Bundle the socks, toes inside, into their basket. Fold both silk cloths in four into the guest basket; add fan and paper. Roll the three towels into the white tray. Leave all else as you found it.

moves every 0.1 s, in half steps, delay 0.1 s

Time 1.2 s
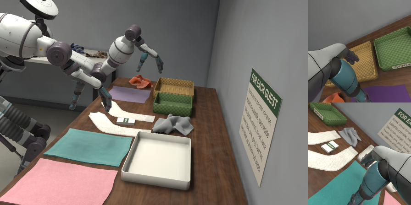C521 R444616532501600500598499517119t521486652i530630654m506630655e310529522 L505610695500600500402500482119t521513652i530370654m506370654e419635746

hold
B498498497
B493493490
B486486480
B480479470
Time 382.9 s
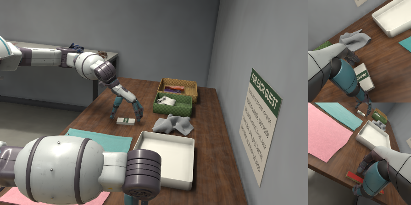C521 R501648406500600499515501599040t521528653i530588655m506588654e392596391 L479649586500600500400500501116t521510653i530374655m506374655e378598676

hold
hold
R501504502 L500504500
R501508502 L500508500
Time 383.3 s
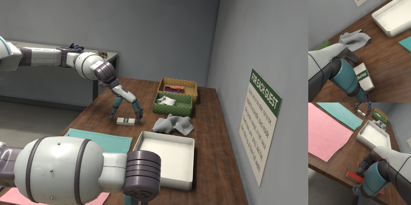C521 R501649406500600499515501599040t521528653i530588655m506588654e392596391 L478649586500600500400500501116t521510653i530374655m506374655e378598676

R500512500 L500512500
R500510500 L500510500
L500506500
R500502500
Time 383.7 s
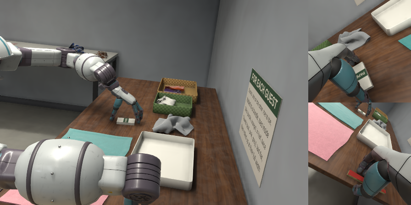C521 R501651406500600499515501599040t521528653i530588655m506588654e392597391 L478651586500600500400500501116t521510653i530374655m506374655e378598676

hold
hold
L500502500
hold
L500502500
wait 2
L500502500
L500504500
hold
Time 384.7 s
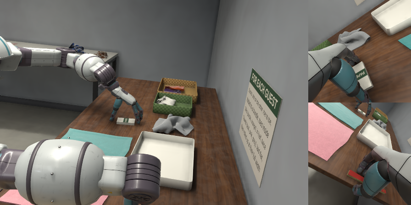C521 R501651406500600499515501599040t521528653i530588655m506588654e392597391 L478651586500600500400500501116t521510653i530374655m506374654e378598676

Ri500499500
Lm500499500
hold
Rt500502500i500498500m500499501 Lt500498500i500501500m500502500
Rt500506500i500495500m500496501 Lt500495500i500504500m500505500
R500500500i500495500 L502500499t500495500i500504500
Rt500505500i500494500m500494500 L500498500t500495500i500504500m500506500
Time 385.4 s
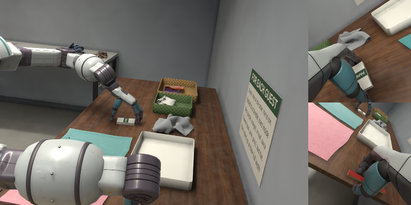C521 R501650406500600499515501599033t521532653i530584655m506585655e392597391 L478651586501600500400501501108t522506653i530378655m506376654e378598676

Rt500504500i500495500m500494500 Lt500495500i500504500m500506500
Rt500504500i500495500m500494500 Lt500495500i500504500m500506500
Rt500504500i500494500m500494500 Lt500495500i500504500m500506500
Rt500504500i500494500m500494500 Lt500495500i500504500m500505500
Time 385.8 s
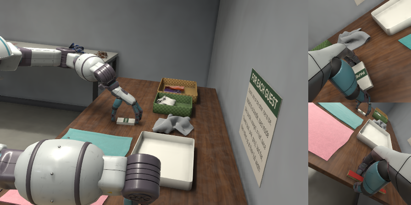C521 R501650406500600499515501599021t522537653i530578655m506578655e392597391 L478651586500600500400500501096t522500653i530383655m506384654e378598676

Rt500505500i500494500m500494500 Lt500495500i500504500m500505500
Rt500505500i500494500m500494500 Lt500495500i500504500m500505500
Rt500502500i500494500m500494500 Lt500495500i500504500m500505500
Rt500503499i500498499m500498499 Lt499500500i500504500m500500501
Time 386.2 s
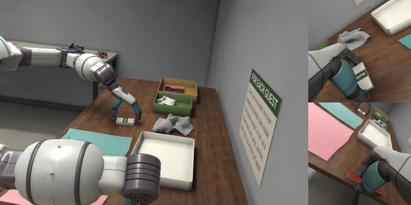C521 R501650406500600499515501599013t522539654i530572655m506573656e392597391 L478651586500600500400500501087t522495653i530387655m506388654e378598676

Rt500508497i500496498m500498498 Lt500499500i500499500m500501500
Rt501514496i500494497m500498498 Lt500494500i500501500m500502500
Ri500493497m500497498 Lt501488500i500504500m500504499
Ri500492497m500495498 Lt500487501i500507501
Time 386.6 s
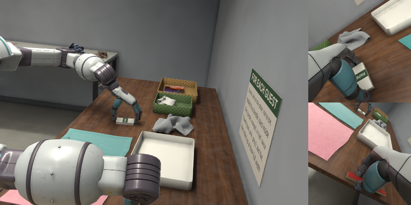C521 R501651406500600499515501599012t522541653i530572655m506573655e392597391 L478651586500600500400500501086t522494653i530388655m506388654e378598676

Lm500505500
Lt500487500i500508500m500506500
Lm500507500
hold
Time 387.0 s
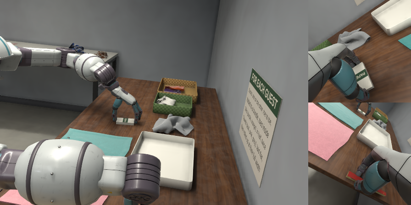C521 R501651406500600499515501599011t522541653i530572654m505572655e392597391 L478651586500600500400500501085t522493653i530388655m506388654e378598676

hold
R500494500 L500494500
R500488500 L500490500
R500484500 L500484500
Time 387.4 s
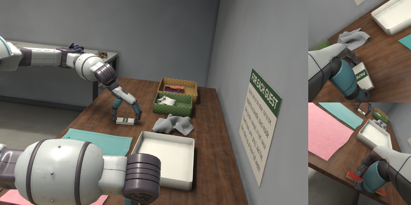C521 R501649406500600499515501599011t522541653i530572654m505572655e392597391 L478650586500600500400500501085t522494653i530389654m506389654e378598676

R500484500 L500484500
R498478501 L500480500
R498474501 L500476500
R497472500 L500472500
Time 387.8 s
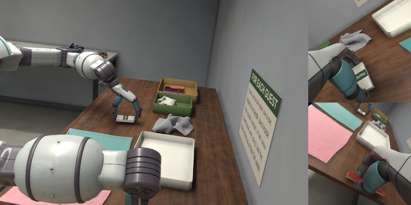C521 R501645406500600499515501599011t522541653i530572654m505572655e392595390 L478646586500600500400500501085t522494653i530389654m506389654e378597676

R496474501 L500472500
R497482500 L500482500
hold
hold
